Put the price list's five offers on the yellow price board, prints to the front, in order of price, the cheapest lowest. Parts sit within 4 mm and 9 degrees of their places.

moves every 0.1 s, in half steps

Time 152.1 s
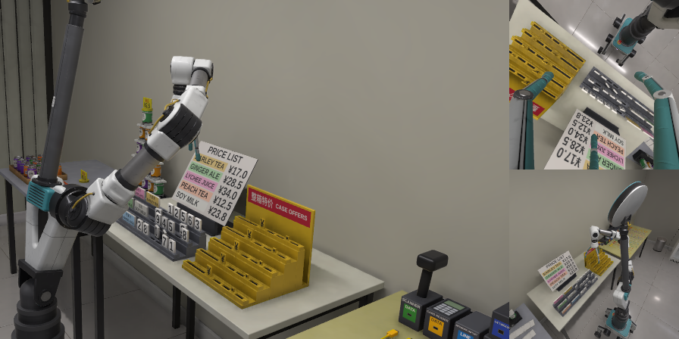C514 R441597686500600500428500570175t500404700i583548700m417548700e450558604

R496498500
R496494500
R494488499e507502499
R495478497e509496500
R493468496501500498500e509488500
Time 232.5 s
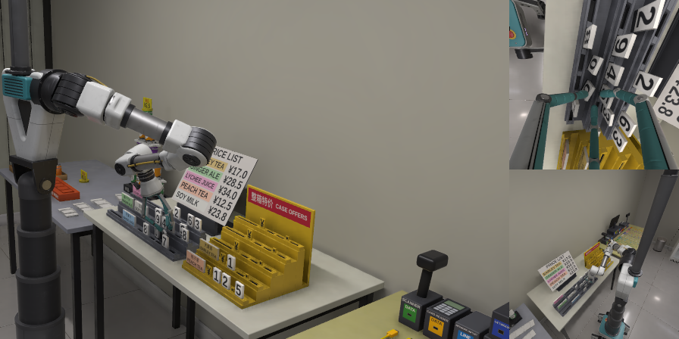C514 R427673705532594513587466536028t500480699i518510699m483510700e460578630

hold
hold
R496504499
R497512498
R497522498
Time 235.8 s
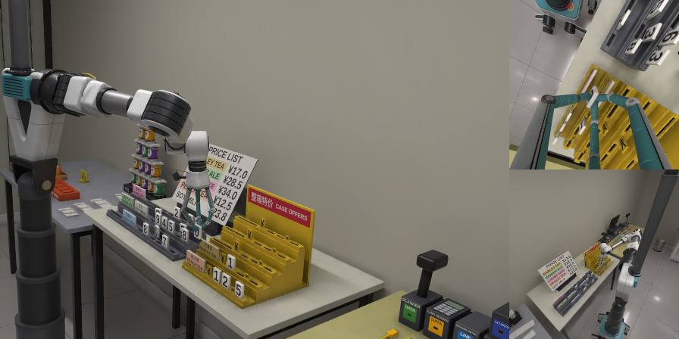C514 R464653655505600504578494563003t500488699i504504699m495504698e447545570

R601490398
R604490401
R605490402
R607490406e470504467
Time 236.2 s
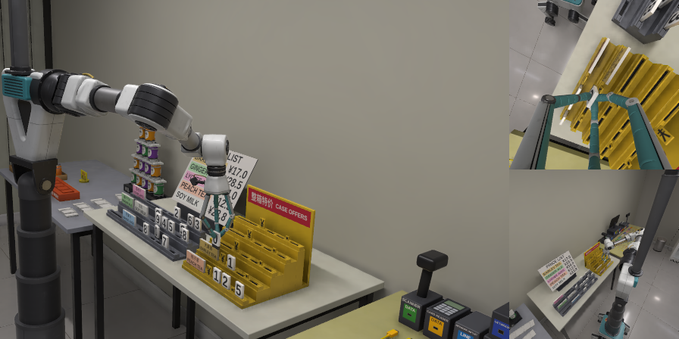C514 R481652639505600504578494563003t500488699i504504699m495504698e440541562

R609492407e478512476
R609494410
R609496410
R605510412
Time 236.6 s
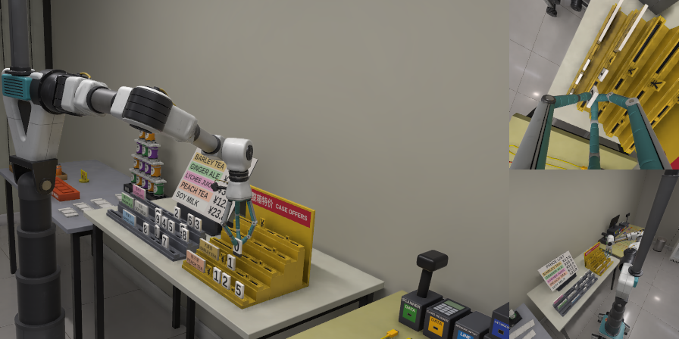C514 R499652625505600504578494563003t500488699i504504699m495504698e437542559

R598524418
R573546437
R545560461
R520558480
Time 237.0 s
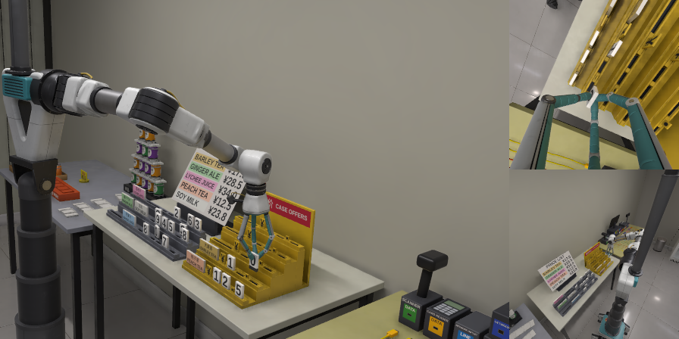C514 R511660615505600504578494563003t500488699i504504699m495504698e440543563

R506546492500500497500
R500528497
hold
hold
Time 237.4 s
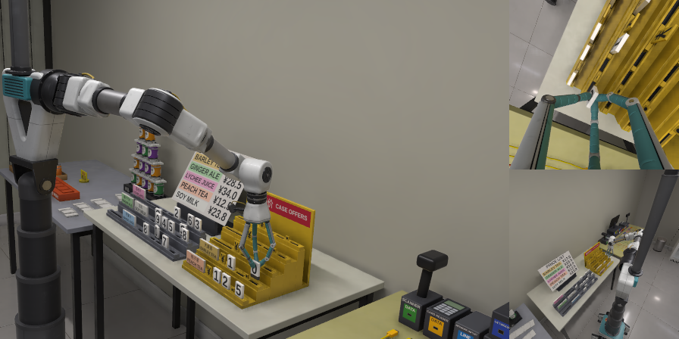C514 R512665614506600504577493563003t500488699i504504699m495504698e442544565

hold
hold
R493502500502500501500
R493506500
R493510500503500502500
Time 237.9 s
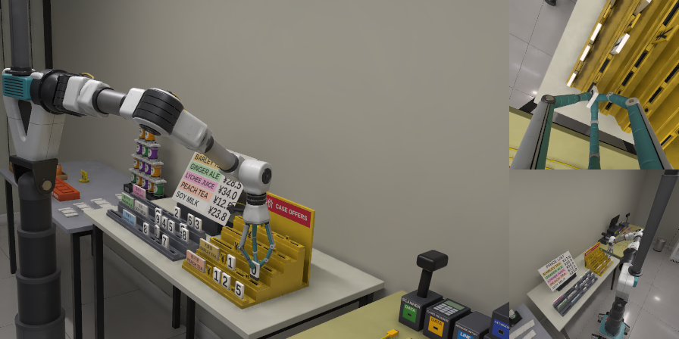C514 R511665615505600505578493563003t500488699i504504699m495504698e443544565

R493512500
R493514500
R494516501
R496516502
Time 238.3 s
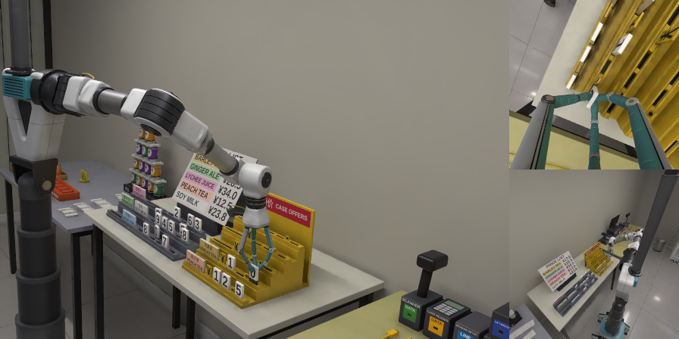C514 R511668614504600506578493563003t500488699i504504699m495504698e443544566

R497516500
R497514500
R496512499
hold
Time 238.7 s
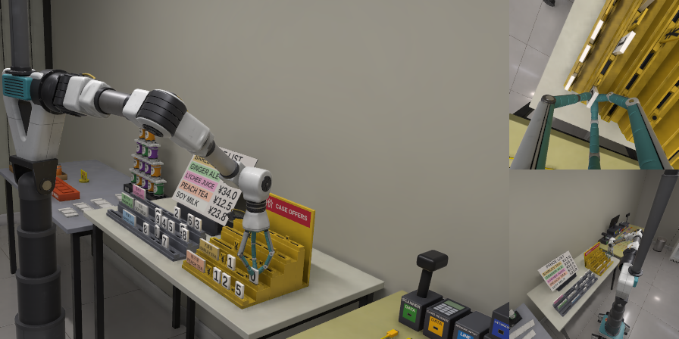C514 R511671615504600506578493563003t500488699i504504699m495504698e444545567

R496502499
hold
hold
Rt500505498i494496497m506496497
R496496502t500499500i500500501m501500500
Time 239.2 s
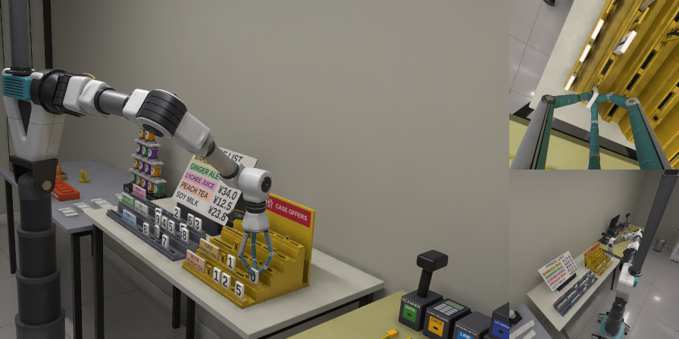C514 R511671614505600506578493563004t500488699i504504699m495504698e444545567

Ri501500500m499500500
Rt500499500i501501500m499501500
R496494499t500498500i502501499m498501500
R496490499t500498500i502501500m498501500
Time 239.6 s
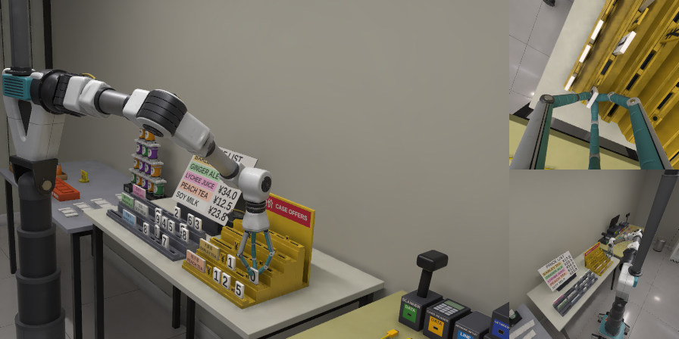C514 R511671615504600506578493563008t500485699i506505699m493506699e444545567

R497476498t500492500i511505500m491504500
R494462501t500494500i511505500m491504500
R481450515t500498500e486496482
R460446535m497501500e484498478
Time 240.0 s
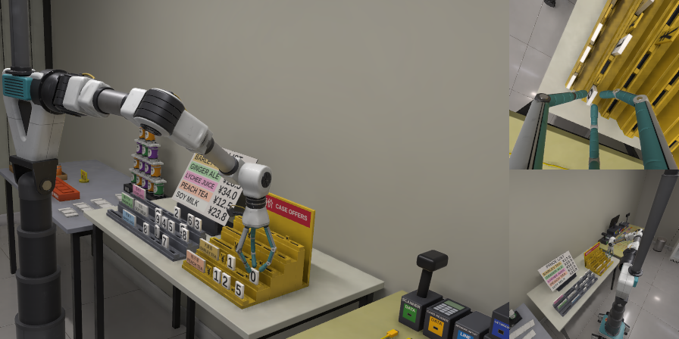C514 R510667615504600506578493563027t500479699i517510699m484510699e443544565

R437458560
R415472578499500502500
R402488592
R397496598498498503500
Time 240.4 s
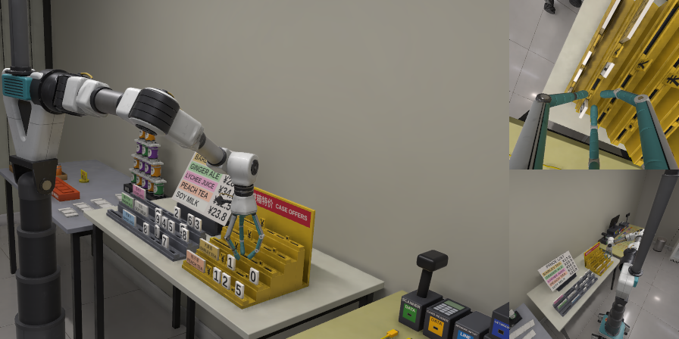C514 R499662626504600505578493563027t500480699i517511699m483510699e441543563

R395502598
R393504600
R393506600499500502500
R393506600498500503500
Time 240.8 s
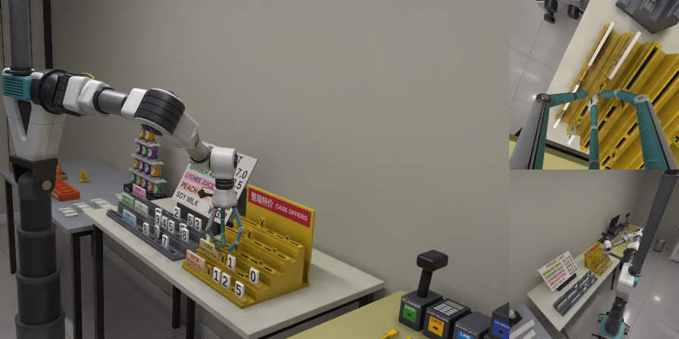C514 R483662641503600504577495563027t500480699i517511699m483510699e444544567

R393506600
R393506600
R393506600499500502500
R393506600499500502500
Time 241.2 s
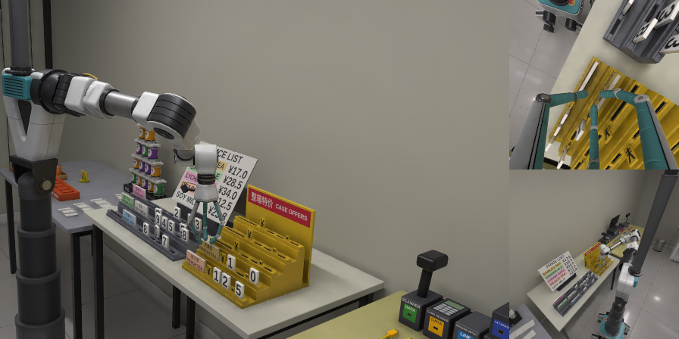C514 R466664657502600503577497563027t500480699i517511699m483510699e450548575

R393506600498500503500
R393506600e543534588
R393504600498500503500e543530598
R395506598
